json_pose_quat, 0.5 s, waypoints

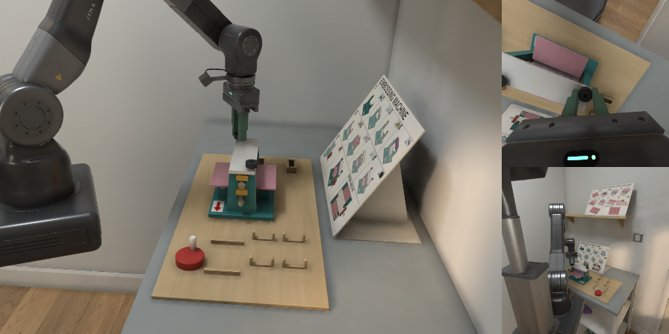R 529 81 150, 0 0 -100, -8 100 0, 25. Base. Camera 153 -971 600, 33 84 -44, 94 -35 3
{"arm": {"position": [0.529, 0.081, 0.150], "rotation": [0.000, 0.040, -0.999, -0.001], "gripper": 0.025}, "base": [0.000, 0.000, 0.000]}

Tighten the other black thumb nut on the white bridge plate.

{"arm": {"position": [0.530, 0.081, 0.150], "rotation": [0.001, -0.460, -0.888, 0.000], "gripper": 0.000}}
